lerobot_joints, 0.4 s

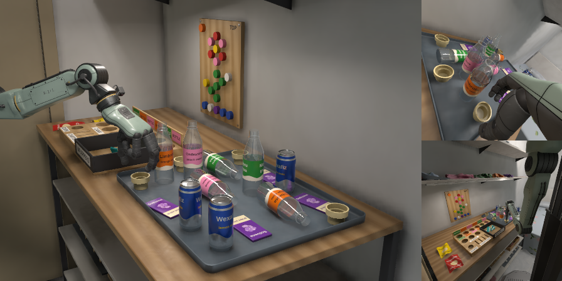R joints 77 4 107 -11 -76 18, 176 -510 81, 1 1 -100, -11 -99 -1, 68, tips 20 13 148, 30 100 150, 8 100 150, -13 48 80. Torso joints 693. Base. Camera -825 -1163 523, 87 38 -31, 40 -92 0
{"j1.pos": 77.2, "j2.pos": 3.7, "j3.pos": 107.5, "j4.pos": -11.1, "j5.pos": -76.1, "j6.pos": 18.3, "grip.pos": 59, "thumb_x.pos": 19.6, "thumb_y.pos": 13.0, "thumb_z.pos": 148.4, "index_x.pos": 30.5, "index_y.pos": 99.8, "index_z.pos": 149.8, "middle_x.pos": 8.2, "middle_y.pos": 99.6, "middle_z.pos": 149.9, "ring_x.pos": -13.4, "ring_y.pos": 48.3, "ring_z.pos": 79.8, "t1.pos": 693.1, "forward.pos": 0.0, "left.pos": 0.0, "turn_left.pos": 0.0}

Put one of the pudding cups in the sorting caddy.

{"j1.pos": 76.8, "j2.pos": 4.2, "j3.pos": 105.3, "j4.pos": -11.9, "j5.pos": -74.4, "j6.pos": 19.5, "grip.pos": 59, "thumb_x.pos": 19.7, "thumb_y.pos": 13.6, "thumb_z.pos": 148.4, "index_x.pos": 30.5, "index_y.pos": 99.9, "index_z.pos": 149.8, "middle_x.pos": 8.2, "middle_y.pos": 99.6, "middle_z.pos": 149.9, "ring_x.pos": -13.4, "ring_y.pos": 48.3, "ring_z.pos": 79.9, "t1.pos": 693.1, "forward.pos": 0.0, "left.pos": 0.0, "turn_left.pos": 0.0}
